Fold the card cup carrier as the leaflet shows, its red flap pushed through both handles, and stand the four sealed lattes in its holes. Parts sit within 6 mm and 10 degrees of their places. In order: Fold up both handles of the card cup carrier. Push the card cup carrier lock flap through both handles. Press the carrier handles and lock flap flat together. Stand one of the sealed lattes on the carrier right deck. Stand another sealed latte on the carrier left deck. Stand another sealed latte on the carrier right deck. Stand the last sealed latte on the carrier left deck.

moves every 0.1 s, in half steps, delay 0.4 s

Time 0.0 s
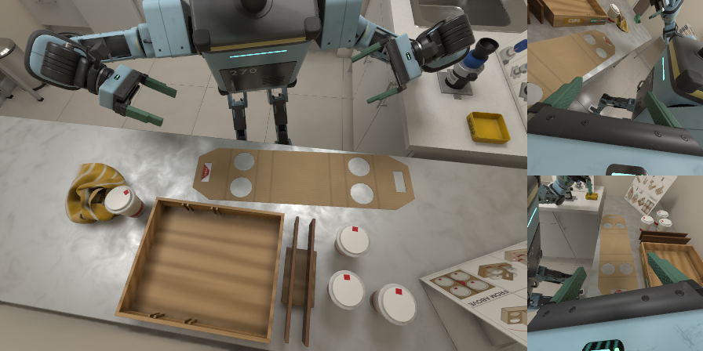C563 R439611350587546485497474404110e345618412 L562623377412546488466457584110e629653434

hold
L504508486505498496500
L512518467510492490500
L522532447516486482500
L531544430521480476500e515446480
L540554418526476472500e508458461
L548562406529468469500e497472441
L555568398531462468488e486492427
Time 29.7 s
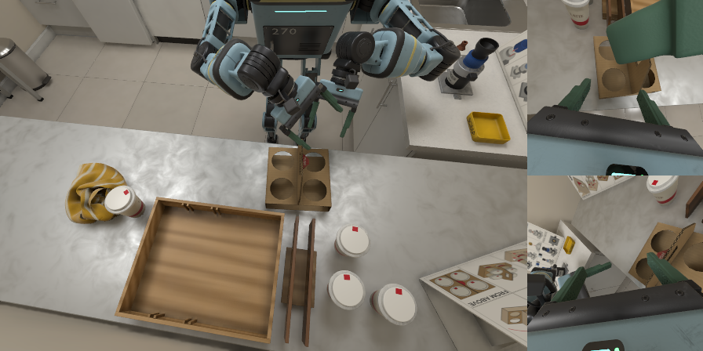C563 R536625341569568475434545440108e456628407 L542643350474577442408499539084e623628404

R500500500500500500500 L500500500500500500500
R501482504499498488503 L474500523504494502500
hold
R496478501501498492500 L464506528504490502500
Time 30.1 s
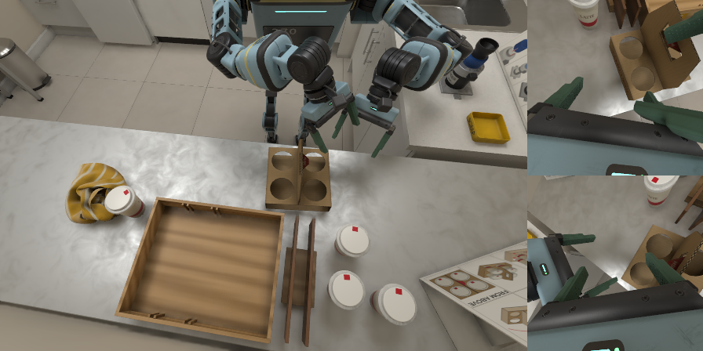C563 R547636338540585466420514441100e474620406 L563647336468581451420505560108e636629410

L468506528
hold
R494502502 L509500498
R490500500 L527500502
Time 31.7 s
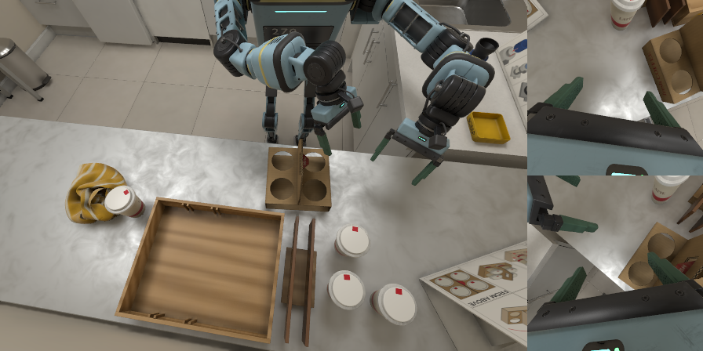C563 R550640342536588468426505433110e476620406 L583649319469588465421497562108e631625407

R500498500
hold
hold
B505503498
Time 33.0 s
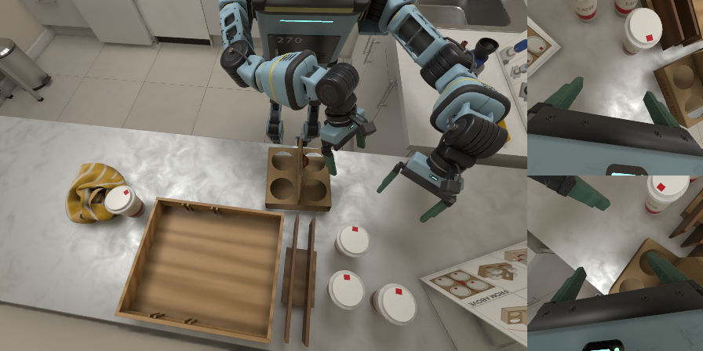C563 R552644325530590467425501433110e482620393 L581649294468589468425497566108e623621382

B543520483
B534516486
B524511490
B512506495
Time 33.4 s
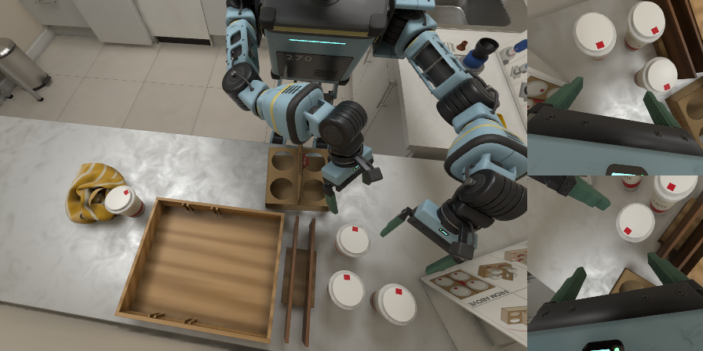C563 R549645299528590465421501439110e484620371 L576650265466589470430497571108e624621350

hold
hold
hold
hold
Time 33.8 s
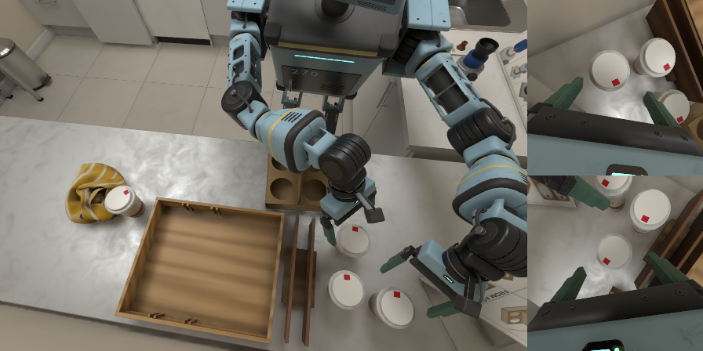C563 R546645282526590464418501442110e484620357 L572650247465589472433497574108e623621330

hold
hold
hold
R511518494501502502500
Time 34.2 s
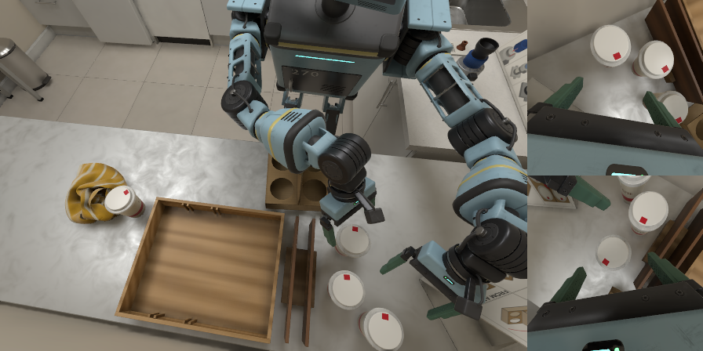C563 R546644282526590464418501442110e484620356 L571649247465589472433497574108e623621330

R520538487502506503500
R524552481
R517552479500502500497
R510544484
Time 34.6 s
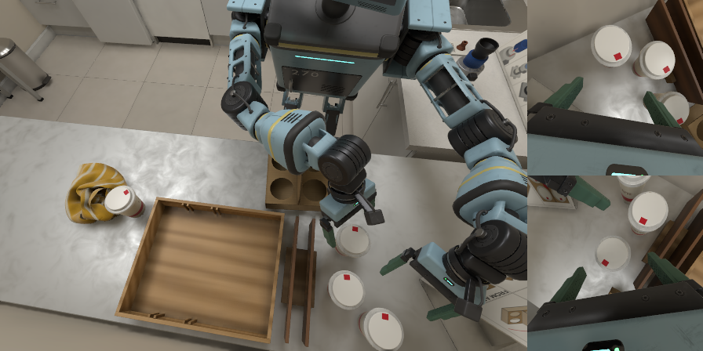C563 R546645281526590464418501443110e486620356 L571649247465589472433497574108e623621329

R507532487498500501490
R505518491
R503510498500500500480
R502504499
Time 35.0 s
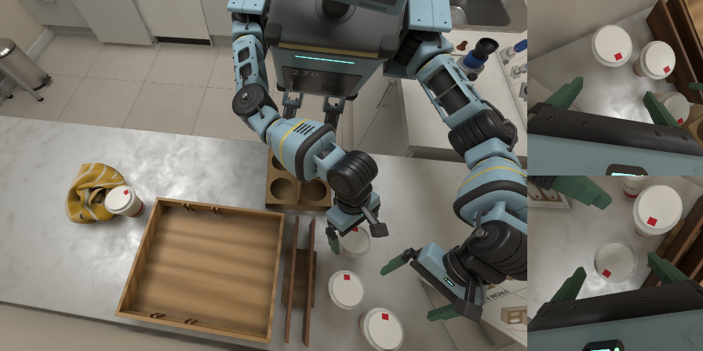C563 R551655277524590465417500445107e492623357 L572649247465589472433497574108e623621329

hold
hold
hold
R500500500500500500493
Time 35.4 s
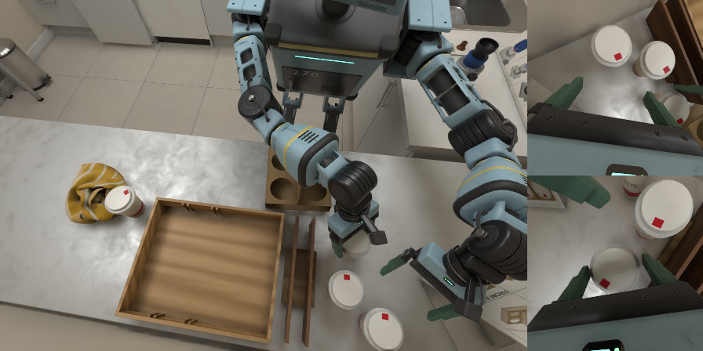C563 R552659276523590464417500445084e494624357 L572649247465589472433497574108e623621329

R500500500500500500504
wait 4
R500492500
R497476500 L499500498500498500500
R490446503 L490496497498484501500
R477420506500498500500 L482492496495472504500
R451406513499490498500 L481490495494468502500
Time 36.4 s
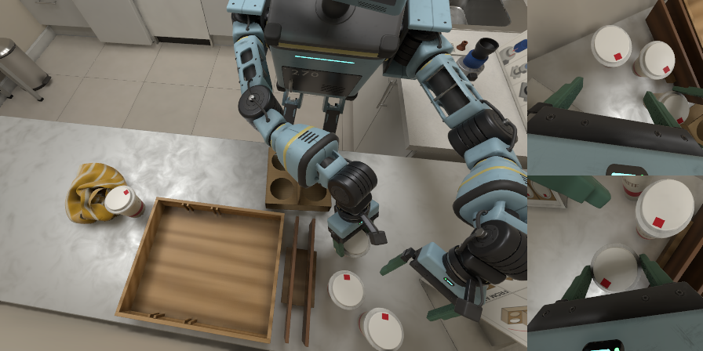C563 R552659276524590464417500445083e494624357 L571649247465589472433497574108e623621329

R429406520500480500500 L483492491494470502500
R413418528500476500500 L480492490494474502500
R406430536502478499500 L483494491496476501500
R400444548502478499500 L483492491496478501500
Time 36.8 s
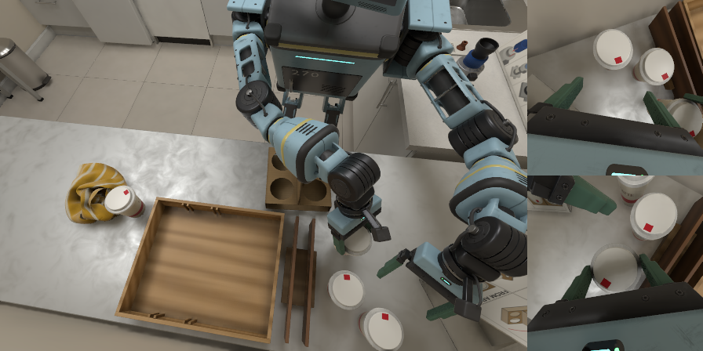C563 R548646277524590465418500443083e489616356 L569648246468588465423498564108e623622329

R399456559500478500500 L483492491493478501500
R400474571500478500500e396522526 L482494494493476501500
R407488583503478500500e401532532 L482496494493476501500
R419504594503478500500e399536543 L482498494493476501500
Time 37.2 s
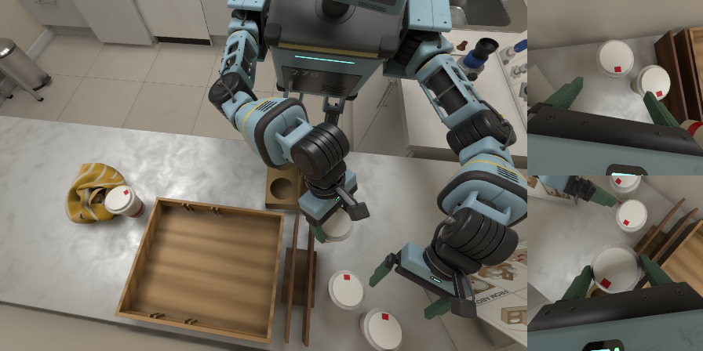C563 R532631282529590468427500432083e475613357 L566647244474586457413499549108e622621329

R432516604500478500500e395524554 L484498492493474501500
R452524614500476500500 L485498494491474502500
R469534619503474500500 L485502494491472502500
R491536614503474500500 L490500490490470500500
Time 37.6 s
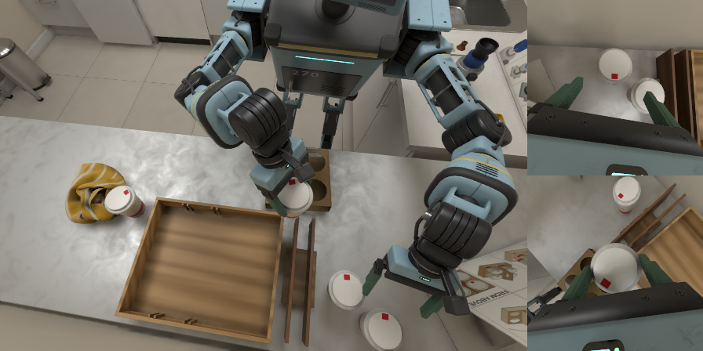C563 R511624297534590473439500421083e453617363 L562646242482584449406500533108e618621329

R507538606503474500500 L494506489490470500500
R521534588503472500500 L499510488488470501500
R529530566502472499500 L500510487488470501500
R527524537502482499500 L501510489493480501500
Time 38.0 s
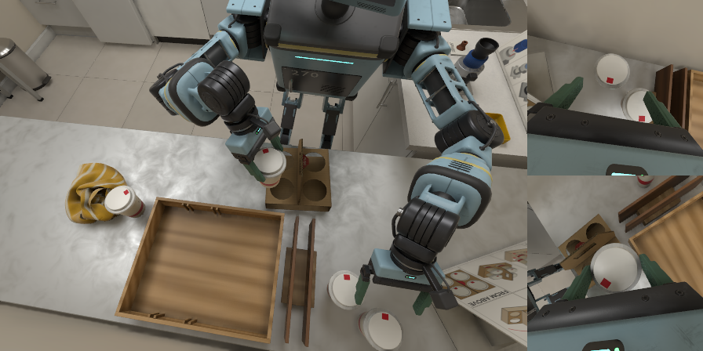C563 R499629321538590479453499412083e432624375 L558645241493580441401501513108e614621328

R520516515 L501510492
hold
hold
R500500500
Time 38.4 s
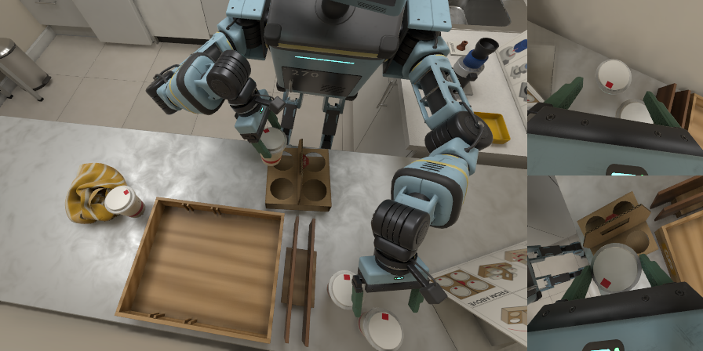C563 R504637341541590488474499404083e427632381 L558647238508575434401500488108e607621328

R500500500
R503502500 L499500498
R517510502 L501508492
R531524504 L503516485
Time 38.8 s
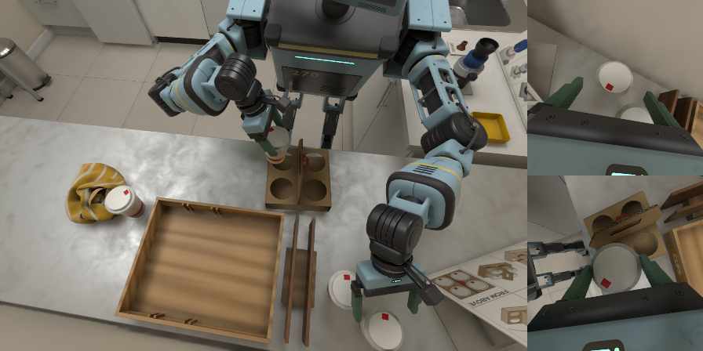C563 R505638342542590489475500403083e427632380 L558648237509574434401500487108e606622328

R527536502 L505530473
R516544500 L504538463
R507554499 L504536466
R503558500 L503526478498500501490
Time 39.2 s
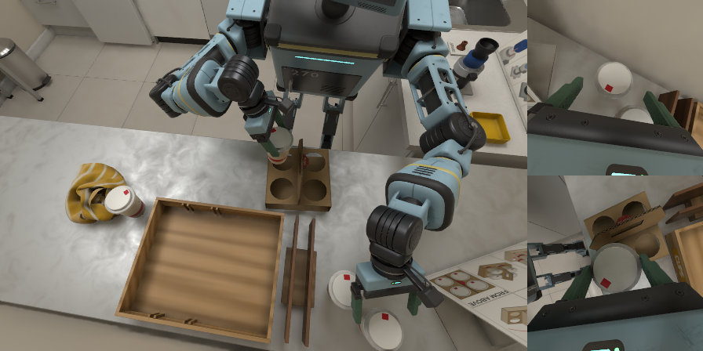C563 R508640342542590489474500403083e428633380 L558649236509574434401500487108e606622328

R503550500 L502516486
R503540500 L502508493500500500477
R503524500 L499502498
R503512500500500500511
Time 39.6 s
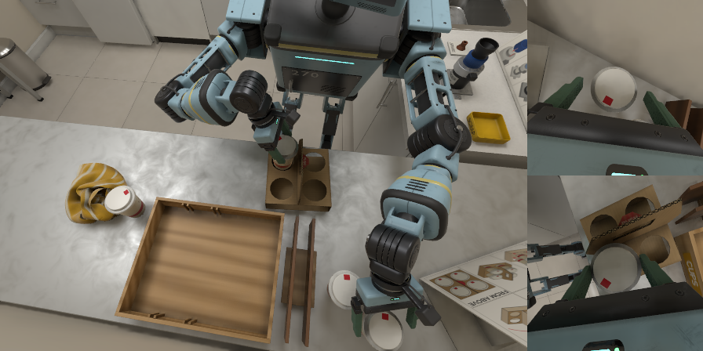C563 R511651342542590489475500403083e429638380 L559657229509575434401500487108e599623328

R503506500
R500504500 L500500500500500500492
hold
hold
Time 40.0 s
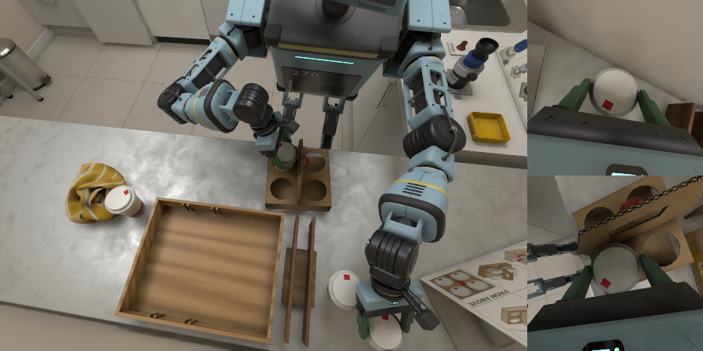C563 R512659342542590489474500403083e429643382 L559658228508575434401500487084e597624329

hold
R491480502 L500490500
R478460504 L503476500
R458446502500502500500 L512452506
R441442496500508500500 L523436513500506500500
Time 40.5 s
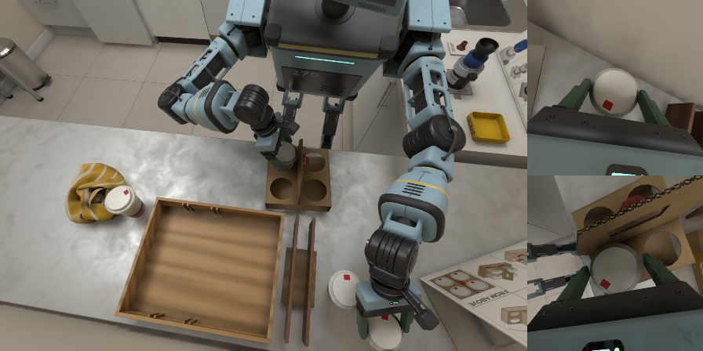C563 R512659342542590489474500403094e429644382 L559658228508575434401500487084e597624329

R429452484504534502500 L527438522498526501500
R420468476508562504500 L529452533500546500500
R411476471507576505500 L530462551500554500500
R399478465504576505503 L523464571500554500500
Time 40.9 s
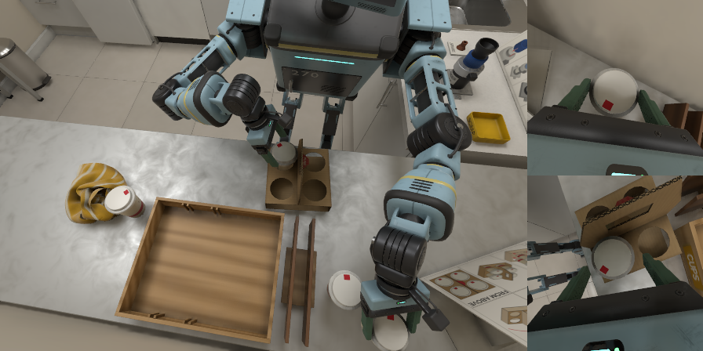C563 R503649342541590488472500404094e425638385 L562650229507575434401500489084e601620328

R389482462502576506500 L513468594500556500500
R385486461503576508505 L502472610500556500500
R388490461501572507500 L493480620500552500500
R390494464501566507500e486480521 L482484626500550500500
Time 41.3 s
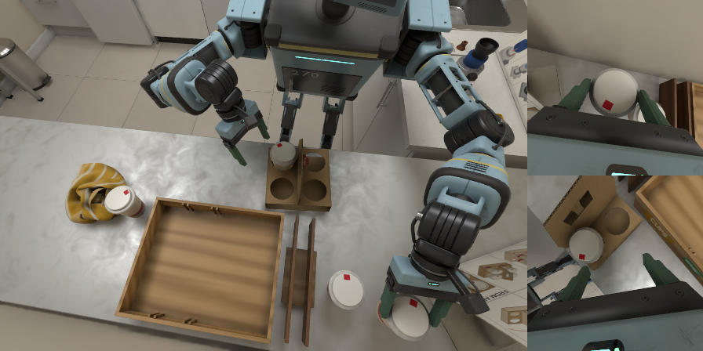C563 R487643337531592476433503426094e419633390 L567641237486574434402500521084e620621329

R396496468501562507500e490482516 L470490630503548500500
R401498468498558507503e490480516 L466490631503544500500
R404500471496556508500e493482511 L462496629502542499500
R405500473496554508500 L460496628500542500500
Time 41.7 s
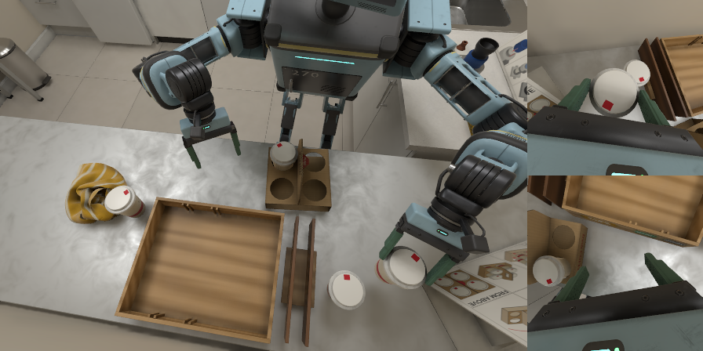C563 R462640328510593466404500472099e414629397 L567636261462574444418501557084e642624335

R408502473497554505500 L456498626501542502500
R406506474497556505505 L455500627501542502500
R403506474494560505500 L452502627501546502500e500498500
R402508473492564506500 L452502627500548500500e489500493
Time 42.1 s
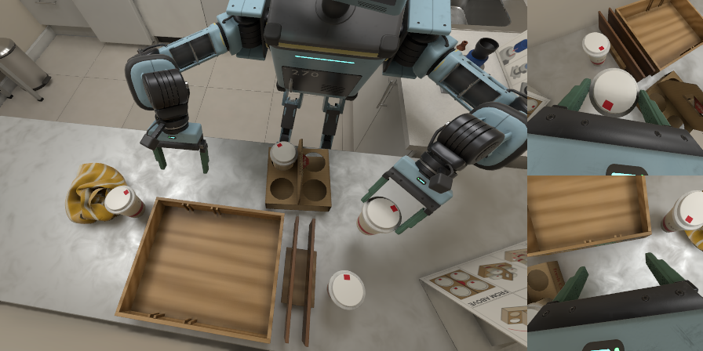C563 R440640322490593465401496516102e412625400 L559634289447574460440501580084e652625341

R405510476491568505500 L455504617500552500500e480508488
R411514481491570505500 L459506603503554500500
R426516484490570503500 L465508581503554500500
R445518488491564502500 L471512561501550502500
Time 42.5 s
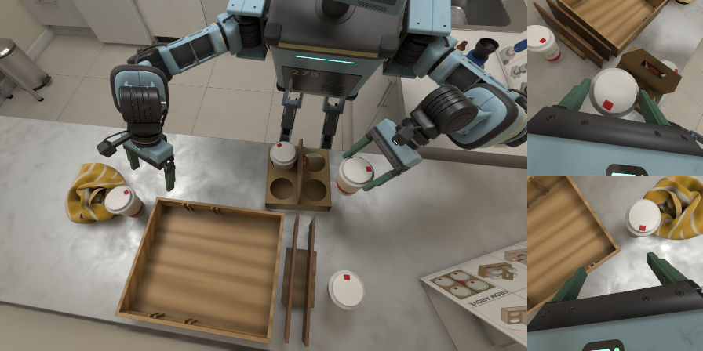C563 R419641316473592470418495557107e412624399 L550634317437574479469501595084e654626342

R467516490494540502500 L479512534501530502500
R485512494 L486510514
R496508498 L492506503500502500500
hold
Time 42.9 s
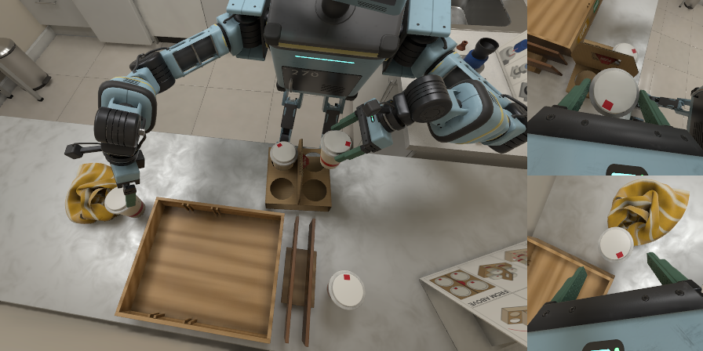C563 R400644312458589485464499593107e417624392 L541637338434575508512500599084e647629338

hold
R500500500
R499502498 L497500500
R493512495 L486508501
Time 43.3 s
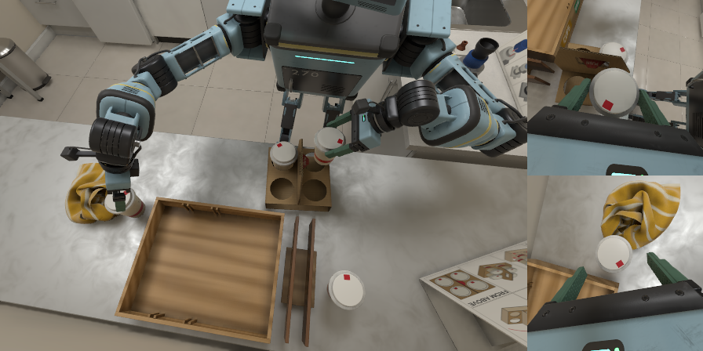C563 R398646311456589486469500595107e417624391 L539638340434575511517500599084e645630337

R490526490 L473518501
R481542489 L476532501
R477548490 L486542501
R479542493 L493552501
R486530496499500498490 L496556501
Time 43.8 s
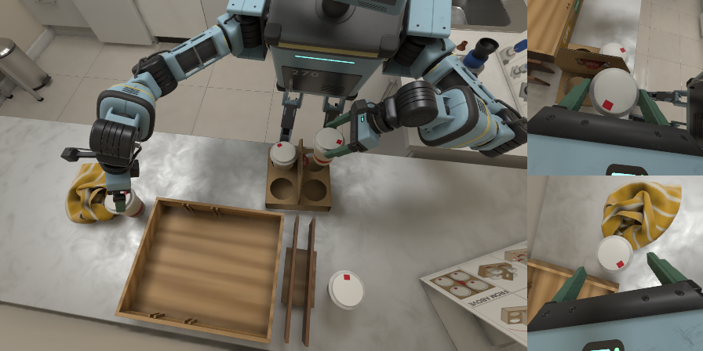C563 R397647311456589486469500595107e418624391 L537639340434575511517500599084e643631337

R492518496 L497552500
R496510498500500500479 L497540500
L500526500
L500514500500500500510
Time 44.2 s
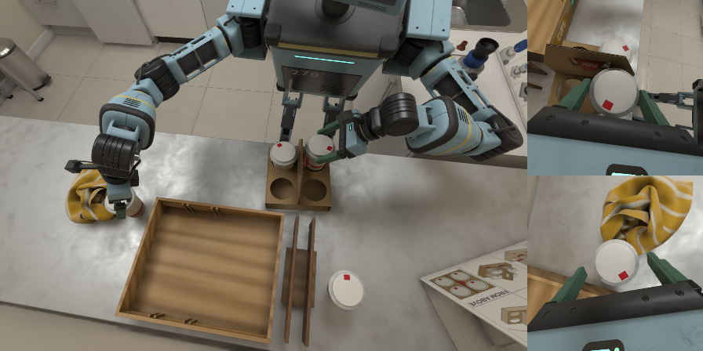C563 R392657309457589486469500595105e418628391 L533650340434574511517500599084e642638337

hold
R500500500500500500492 L498502501
hold
L500500500
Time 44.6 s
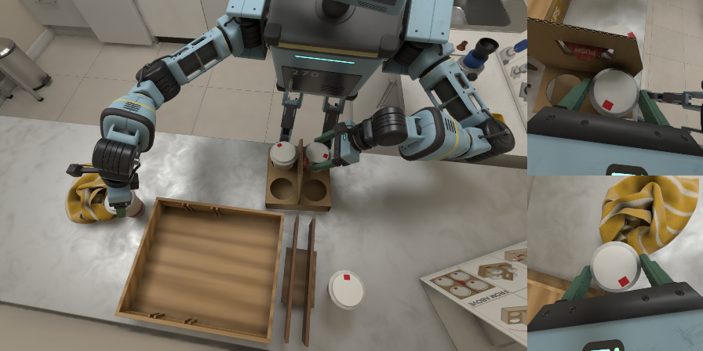C563 R392659308457589486469500595083e418629391 L533658340434575511517500599084e642641338

hold
hold
hold
R500492500 L513484497e517484502
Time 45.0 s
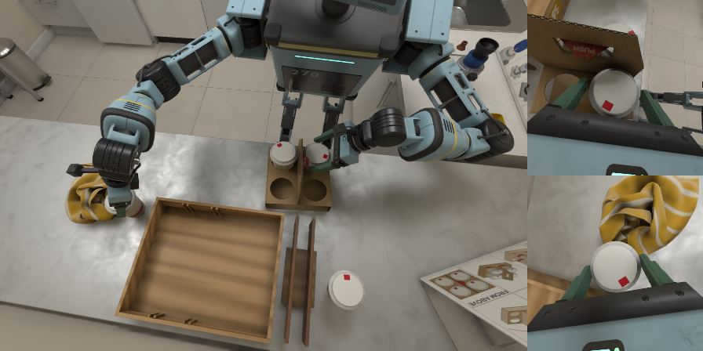C563 R392659308457589486469500595083e418629391 L533658340434574511517500599094e642641338

R501478502 L528468493
R515446503 L537456486
R532422505498496501500 L540454476500496500500
R551412506500472500500 L532460457502484496500
R566418509500448500500 L521472440507470492500
R581428510500434500500 L511480423507462489500
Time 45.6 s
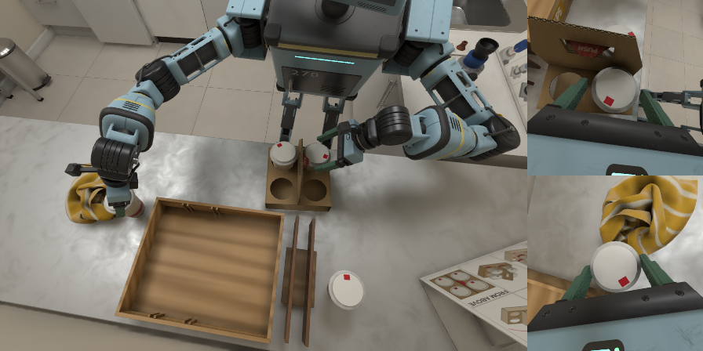C563 R391657308457589486469500595083e418628390 L536655339434574511517500599094e645638339

R595440511502428499500 L505488409507460489504
R610452510502428499500 L502494399507460489500
R621466509500430500500 L501498395504462489504
R626484508500434500500 L498500394503464490500
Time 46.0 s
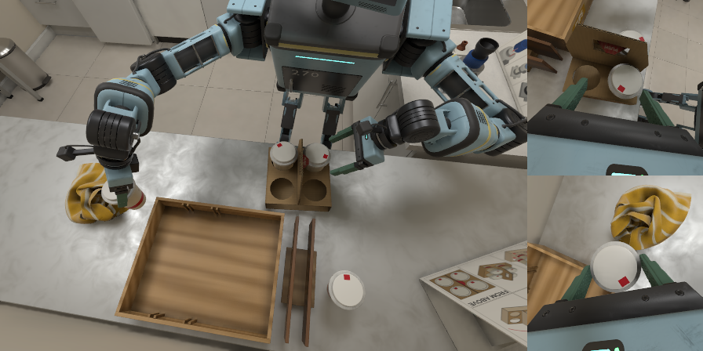C563 R402640310460589477451500587083e416622392 L543646330435576505505497600094e649633340

R626496508502436499500e505502493 L497500396503466490503e462474481
R627504507502438499500 L499502399503468490500e458476482
R627510507502440499500 L501500400501470492500e456478483
R627516507499442498500 L503500404501470492500e451480483
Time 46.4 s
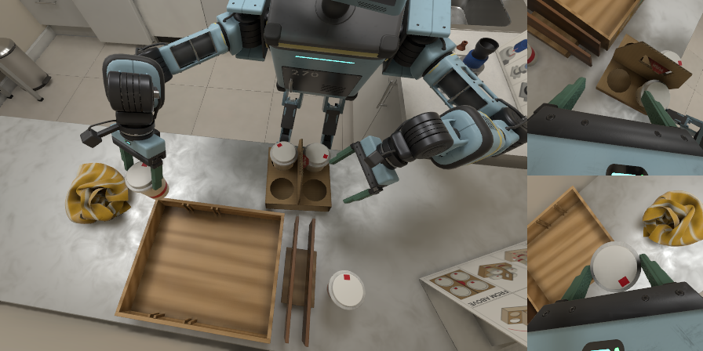C563 R425629312477589460413500550083e414621395 L543644309442581491475493597100e643629336

R629518508499442498500 L504498405501470492504
R629516508502440499500 L505498409501470492500
R626514508502436499500 L505496412498468491503
R619514509500434500500 L505498419498468491500
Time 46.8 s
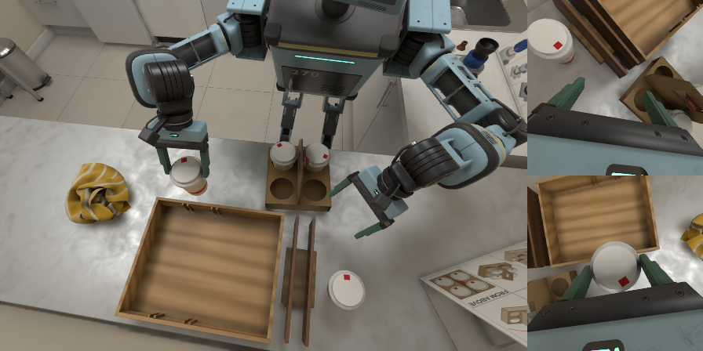C563 R452630314497589455400499506083e416622392 L543644287451585481452493587103e634624332

R608514512500432500500 L506500429498468491500
R590514511502436499500 L504504443498468491500
R569514507502446499500 L502508458499472493500
R544512504499468498500 L500510474499484496500
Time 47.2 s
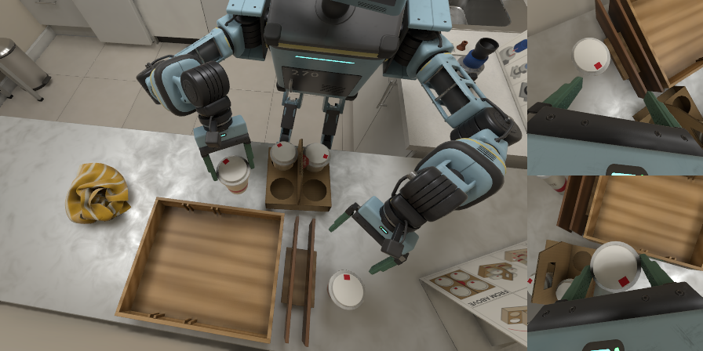C563 R480633316517589458408500461083e423625384 L545644267462588472433495574110e622620329

R524510501 L499510488
R508506501 L498508497
R503500500500500500500
hold
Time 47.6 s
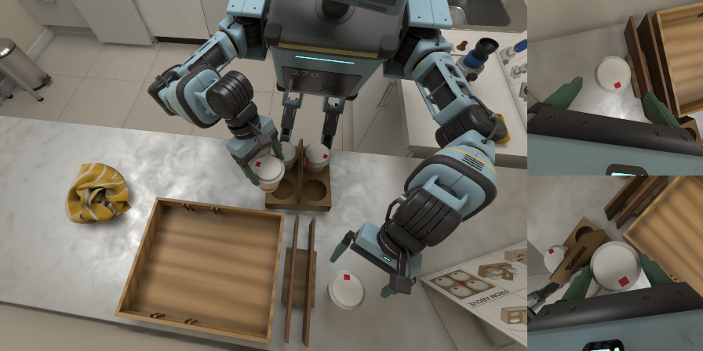C563 R501637318535589472438500422083e432628376 L546645254476590465417499556110e609615328

hold
R514510502 L495510497
R528524503500502500500 L491524492
R527536502 L486540486
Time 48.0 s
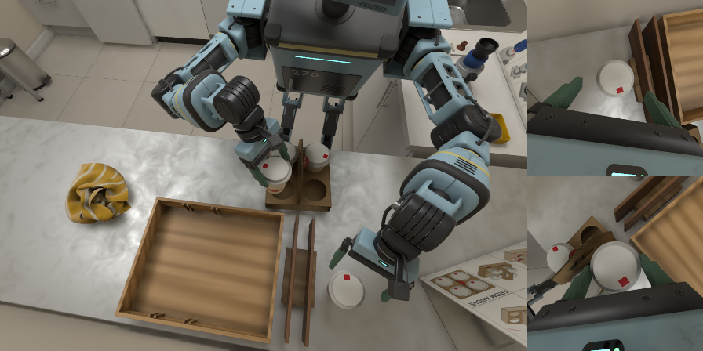C563 R503638318536589472439500421083e432629375 L545646253476590464416500555110e609616328

R516544500 L487548480500500500497
R506554501 L488544481
R503558500 L490532487498500501489
R503552500 L495518494
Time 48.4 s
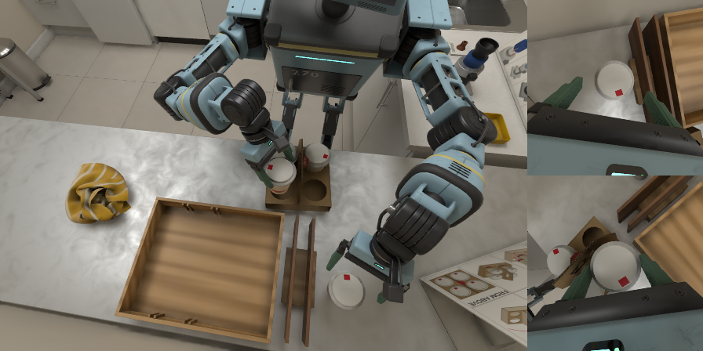C563 R508643318536589472439500421083e434631374 L544651251476590464416500555110e606618328

R504540502 L498510497500500500480
R503524500
R500514500500500500511
hold
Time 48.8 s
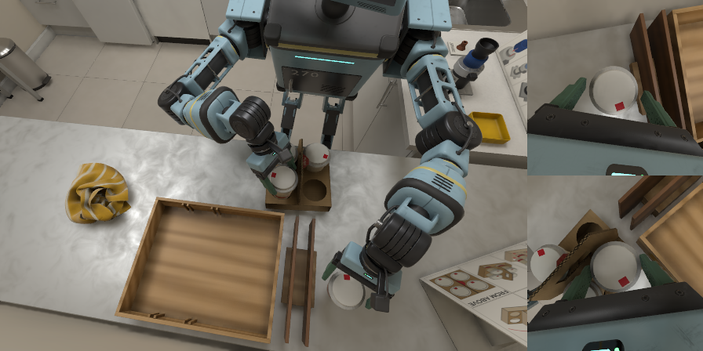C563 R509654318536589472439500421083e433636376 L542658249476590464417500555098e603621328

L500500500500500500492
hold
hold
hold
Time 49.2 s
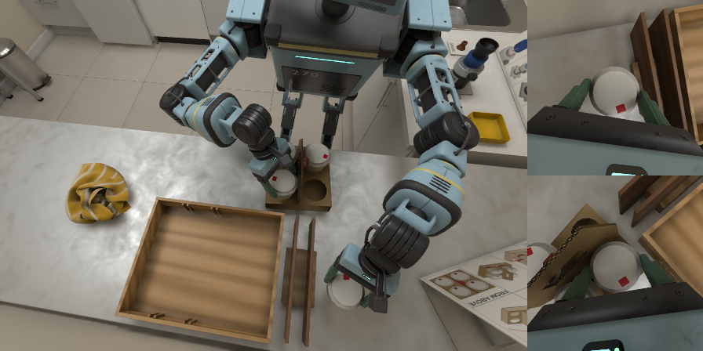C563 R509659318536589472439500421090e433640377 L541659248476590464417500555083e602621328

R494480505 L500490500
R484460512 L501478502
R474442518 L500450513500504500500
R470434521498500501500 L501432527500510500500
R471438518494500502500 L501434550498534501500
